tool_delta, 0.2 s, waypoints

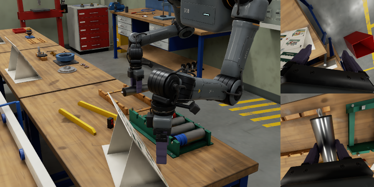R -31 658 1755, 0 100 1, 51 1 -86, 49. L 59 511 852, 0 100 0, -13 0 -99, 94. Base. Camera 789, -1 36 93, 100 1 0

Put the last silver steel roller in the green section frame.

R496567499500500499489 L500500500 B501500500
